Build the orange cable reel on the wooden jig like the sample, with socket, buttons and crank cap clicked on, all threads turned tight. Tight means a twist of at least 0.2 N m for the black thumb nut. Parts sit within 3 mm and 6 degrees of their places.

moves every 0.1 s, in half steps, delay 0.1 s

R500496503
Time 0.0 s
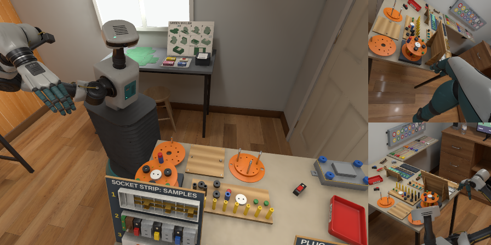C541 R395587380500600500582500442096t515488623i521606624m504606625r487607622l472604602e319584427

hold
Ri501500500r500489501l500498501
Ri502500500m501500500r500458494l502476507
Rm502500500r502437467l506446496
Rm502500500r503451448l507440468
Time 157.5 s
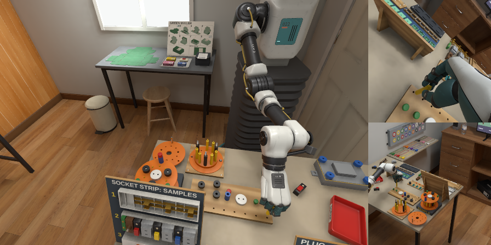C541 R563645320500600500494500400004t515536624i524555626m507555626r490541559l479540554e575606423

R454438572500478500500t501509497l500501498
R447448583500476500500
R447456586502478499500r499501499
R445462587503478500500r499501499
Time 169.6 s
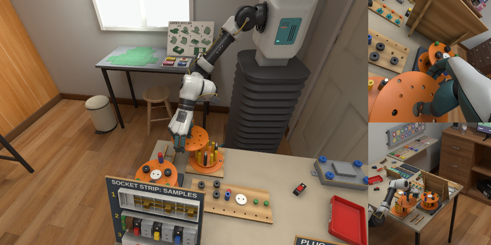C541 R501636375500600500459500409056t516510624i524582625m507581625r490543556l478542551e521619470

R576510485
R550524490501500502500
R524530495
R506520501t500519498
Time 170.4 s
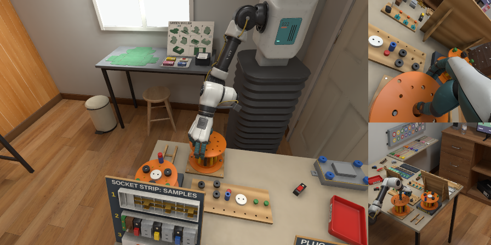C541 R514641372499600501459500409056t515510624i524582625m507581625r490543556l478542551e536626466

R500498500500494500500
R497500500500490500500
hold
hold
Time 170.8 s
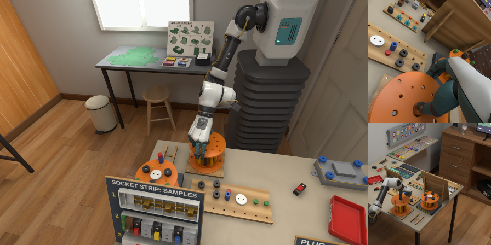C541 R513642372499600501463500407056t515510624i524582625m507581625r490543556l478542551e534625467

R503498500
R503502500
R503506500
R503508500
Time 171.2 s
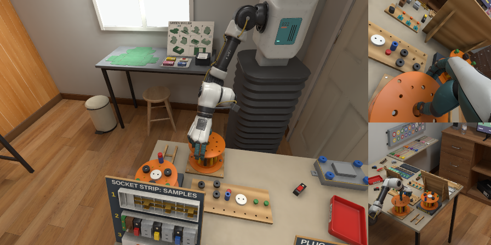C541 R513643372499600501463500407056t515510624i524582625m507581625r490543556l478542551e534626467

hold
hold
hold
R503502500
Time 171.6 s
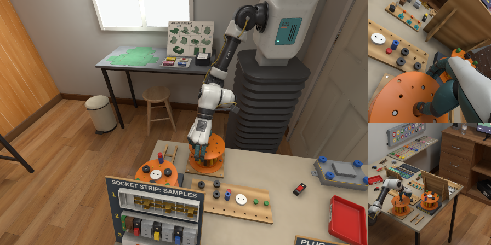C541 R513644372499600501463500407056t515510624i524582625m507581625r490543556l478542551e535626467

R503510500
R502512503
R501510502
R501510502
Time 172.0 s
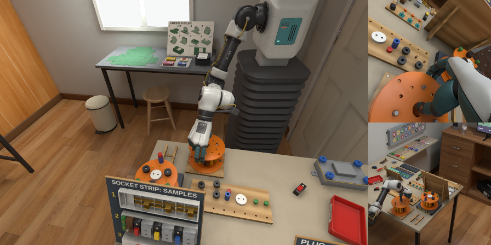C541 R513647372499600501463500407056t515510624i524582625m507581625r490543556l478542551e535626468

R501508502
hold
hold
hold
Rt500509499i499495500m500495499
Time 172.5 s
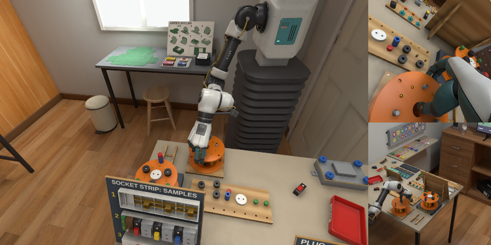C541 R513648372499600501463500407056t515510624i524582625m507581625r490543556l478542551e536627469

R503492500t501500500i500499500m500499500
R503480500t500498500i500502500m500502500
R503470500t500497500i500504500m500504500
R501476502t500494500i500508500m500509500r500499502l500499501
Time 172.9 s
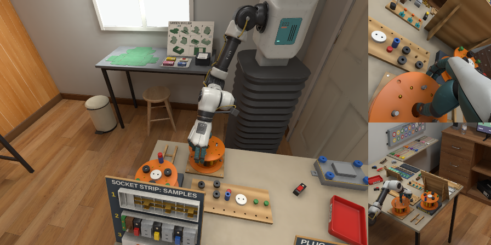C541 R513645372499600501463500407061t515508624i524584625m507584625r490543556l478542551e535626468

Rm500507500r501497503l500499504
Rt500497500r500498506l500499503
Rr500499504l501499505
R503496500t500507500i499493500m500494500r500500507l501499506
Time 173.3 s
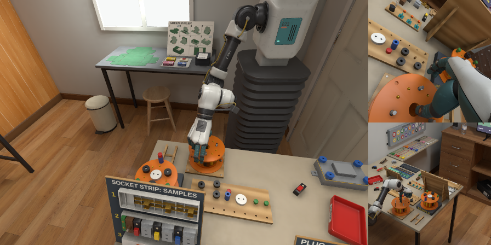C541 R513645372499600501463500407073t515503624i524591625m507590625r490540561l478540555e535626468

R504486495t500512500i499487500m500488500r500500505
R502476489500496500500t500512500i500487500m500488500
R500462480500484500500t500511500i500494500m500490500
R497452472500470500500t499503500i500495500m500495500
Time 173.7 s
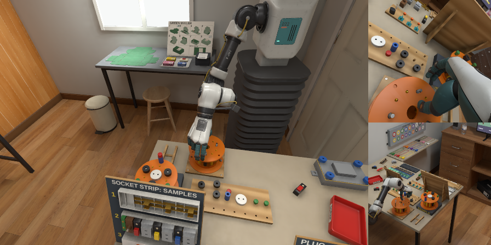C541 R513640369499600501468500405046t516516624i524577625m507577625r490540566l479539560e533624464

R496446465500462500500t499502500m500497500
R495450461499462498500t500502500i500499500
R497472462499462498500t501514497i500494499m499493498r500500498l500500498
R497502467500462500500t500505500i500497500m500498500r500500499l500500499
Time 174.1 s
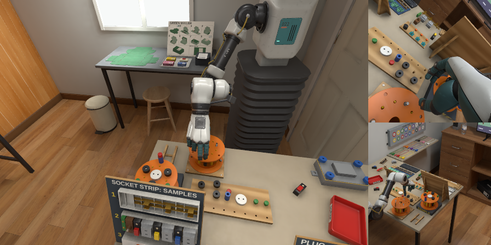C541 R512632361499600501495501400036t515522624i524573625m506572625r490540566l479539560e527617456

R499526468500460500500t500498500i500501500m500501500r500500501
R499542473499460498500m500504501r500500501l500500501
R499558476499462498500i500502500
R499568476499462498500
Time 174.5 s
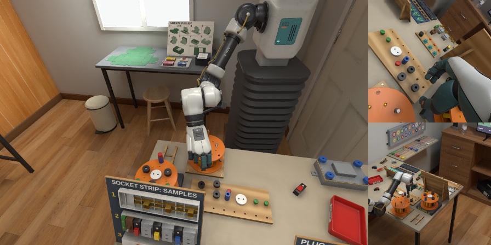C541 R511641355500600501525501403039t515520624i524574625m506574625r490540566l478539560e527614450

R499568478497462500500
R498560481498462501500
R501546484498470501500
R502534489498478501500
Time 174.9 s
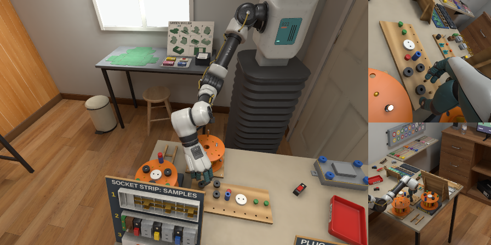C541 R511655350500600500549500413039t515520624i524574625m506574625r490540566l478539560e530611442

R500528493
R501522494500496500500
hold
R503500500
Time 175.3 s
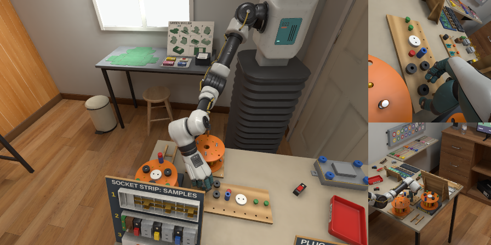C541 R511660348501600501554500416039t515520624i524574625m506574625r490540566l478539560e531608438

R501496502
hold
R501496502t500506500i500495500m500494500
R500506503498500501500t500511500i500489500m500488500
R501514504t500505500i500495500m500495500
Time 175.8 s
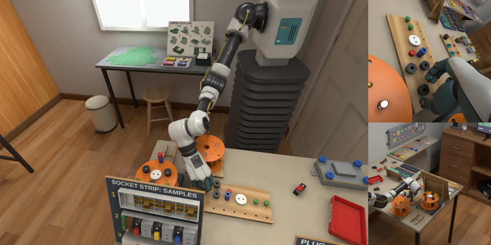C541 R510661348500600500554500416028t515525624i524569625m506568625r490540566l478539560e531608438

R502516503t500504499m500499499r500500499l501500499
R502510503t500502500i500496500m500497500r500501500l501500500
R501504502i500496500
Rt500497500i500496500r500500501
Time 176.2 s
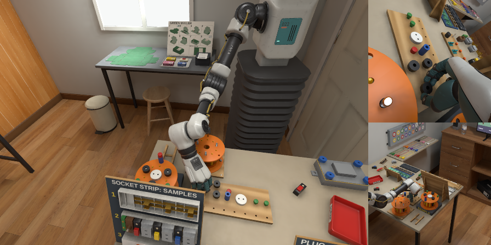C541 R510664348500600500554500416022t515528624i524565625m506564625r490541566l479539560e531609438

Rt500504499i500500499m500500499r500500499
Rt501511497i499498499m500499498r500500497l500500497
Rt501515496i499497499m500497498
Rt501512497i499495499r500500497
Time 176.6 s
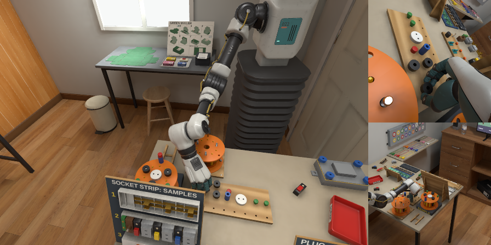C541 R510664349500600500554500416020t515530623i524565625m506564624r490541564l479539557e531608438

Ri499494498m500495498r500500497l501500498
Ri499493498l501501498
Rt501511497r500500497l500501498
Ri499494499m500495499l500500498
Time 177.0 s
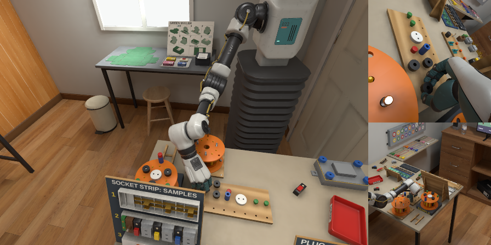C541 R510664349500600500554500416020t515530623i524564625m506564624r490541561l479540555e531609438

Rr500501497l500500498
hold
Rr500501498l500501498
hold
Rr499501498
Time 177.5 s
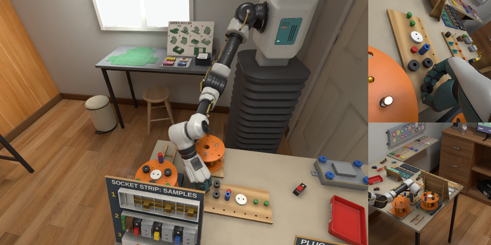C541 R510664349500600500554500416020t515530623i523565625m506564625r490542556l479541552e531609438

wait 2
R504478505
R505458506
R507440512498494501500
R513432520500486500500
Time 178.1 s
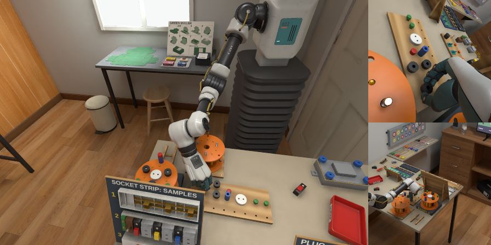C541 R511659349500600500554500416020t515530623i523565625m506564625r490542556l478541551e530610441

R516424528500476500500
R519418531500466500500
R522414536500462500500
R522408539502460499500
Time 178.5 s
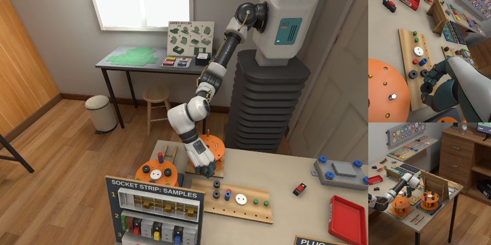C541 R514643355499600499569500428020t515530623i523565625m506564625r490542556l478541551e525608443

R524414542502460499500
R525424543500460497500
R529444548500460497500
R530466553500460500500
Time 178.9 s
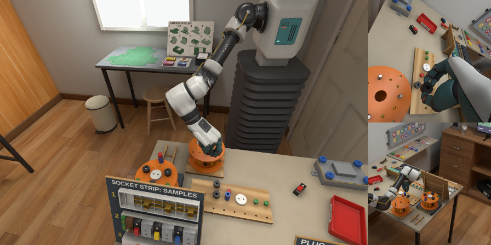C541 R518627364500600499587500451020t515530623i523565625m506564625r490542556l478541551e519604445

R535500559500462500500
R536524563502462499500
R533542560502462499500
R527544549502466499500
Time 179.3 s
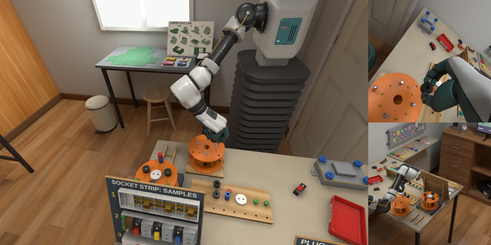C541 R525629377499600499597500477020t515530623i523565625m506564625r490542556l478541551e517608452

R522546536502480499500
R516538521
R508522511
R504506505500500500500
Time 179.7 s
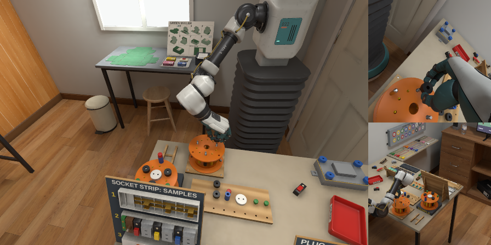C541 R529638383500600500599500489020t515530623i523565625m506564625r490542556l478541551e519612457

R501498502
hold
hold
R501498502
R501502502
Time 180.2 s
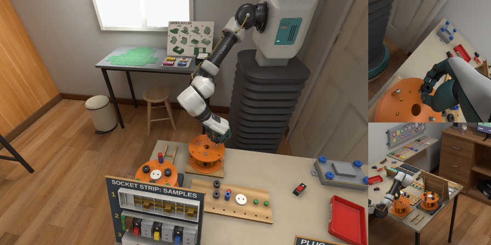C541 R528639383500600500599500489020t515530623i523565625m506564625r490542556l478541551e519612457

R503504500
R503504500
R503504500
R501506502
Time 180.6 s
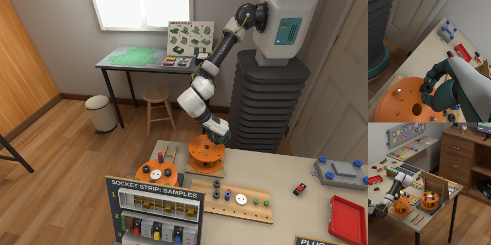C541 R528641383500600500599500489020t515530623i523565625m506564625r490542556l478541551e519612457

R501506502
R501506502
R501506502
R501506502
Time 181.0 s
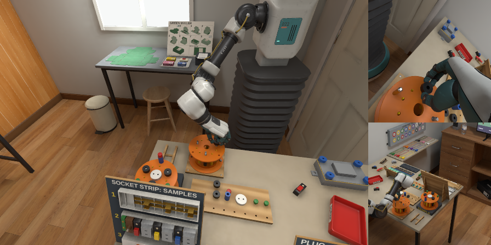C541 R528642383500600500599500489020t515530623i523565625m506564625r490542556l478541551e520613457

R501504502
Rt500511498r500501500l500501499
R501498502
hold
R501498502500506500500
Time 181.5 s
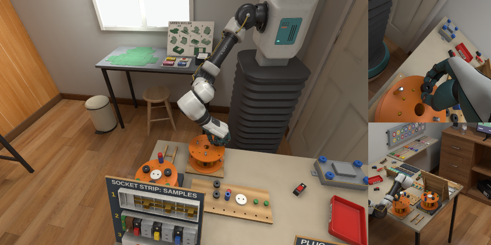C541 R528643383500600500599500489019t515530624i523565625m506564625r490543556l478542551e520613457

R501498502500544500500
R501500502501584502500
R502500503498604501500
R502500503498606501500
